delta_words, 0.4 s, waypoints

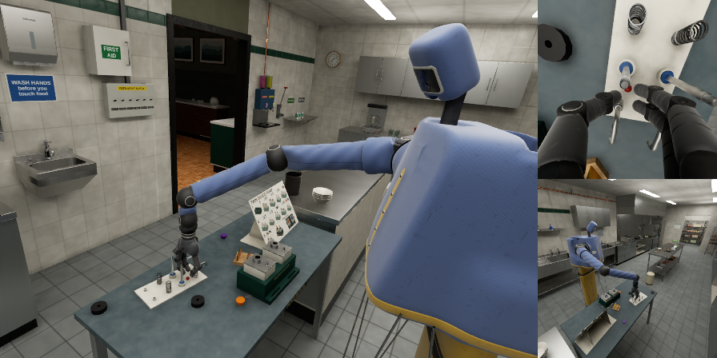R -292 868 1111, 0 100 0, -84 0 54, 19, tips 0 -21 177, 15 20 178, -15 20 178. Base. Camera 921, 3 34 94, 100 -8 0

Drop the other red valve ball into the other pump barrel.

R down 24 tipaway 0t500500500i500500500m500500501 B500500500
